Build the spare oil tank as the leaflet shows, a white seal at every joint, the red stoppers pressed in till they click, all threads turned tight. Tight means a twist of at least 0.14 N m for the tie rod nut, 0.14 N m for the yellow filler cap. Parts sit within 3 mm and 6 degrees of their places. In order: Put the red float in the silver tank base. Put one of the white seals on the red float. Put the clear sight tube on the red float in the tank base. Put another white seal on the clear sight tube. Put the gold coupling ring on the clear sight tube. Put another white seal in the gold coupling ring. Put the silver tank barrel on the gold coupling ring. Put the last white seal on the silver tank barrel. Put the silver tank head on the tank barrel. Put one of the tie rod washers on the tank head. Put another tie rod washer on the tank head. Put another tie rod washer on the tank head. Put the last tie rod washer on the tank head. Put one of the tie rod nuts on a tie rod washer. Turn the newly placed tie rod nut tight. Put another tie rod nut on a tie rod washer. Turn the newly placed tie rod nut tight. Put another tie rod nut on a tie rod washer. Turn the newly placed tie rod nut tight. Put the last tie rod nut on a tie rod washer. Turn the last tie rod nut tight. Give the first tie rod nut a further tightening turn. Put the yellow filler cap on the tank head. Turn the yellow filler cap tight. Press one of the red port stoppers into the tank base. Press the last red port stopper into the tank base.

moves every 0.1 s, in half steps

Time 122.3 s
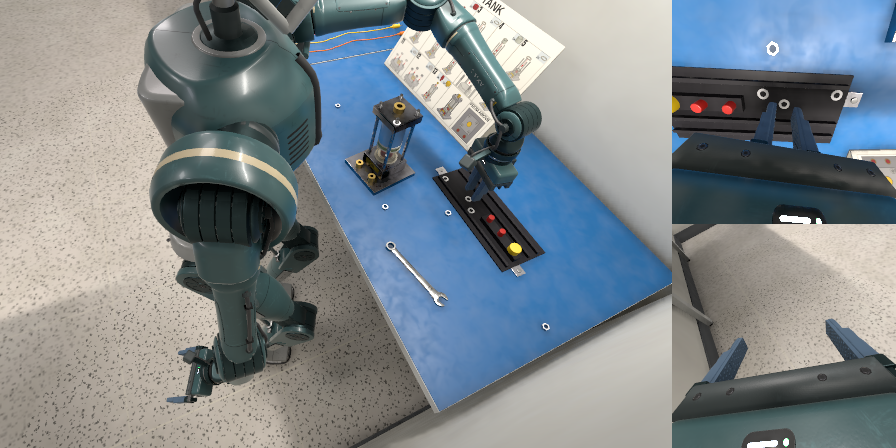C557 R410776297418557502502500600110e470671288 L593663379500600500476500597022e550585437

L500514500
L499528502
L499532502500502500500
L500522500
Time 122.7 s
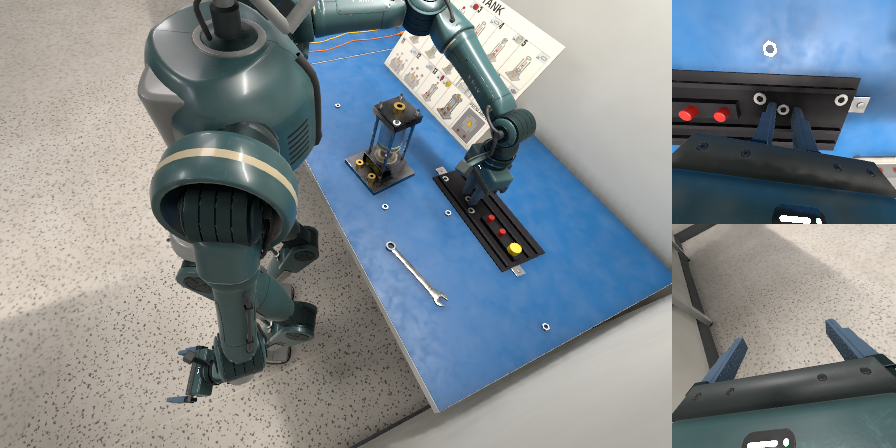C557 R410776297418557502502500600110e470671288 L592668379500600500477500597022e550588437

L498512499
L498506499500500500489
hold
hold
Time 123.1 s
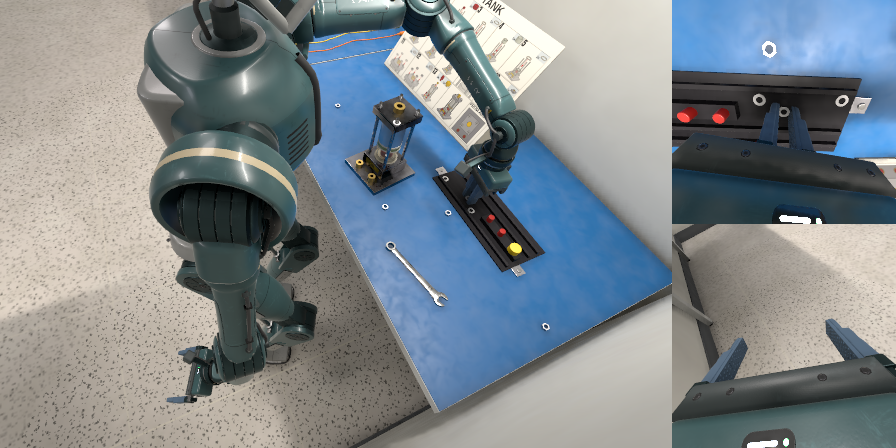C557 R410776297418557502502500600110e470671288 L592668379500600501477500597014e551588436

hold
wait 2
L498488503
L494466511
L488442529e488456536
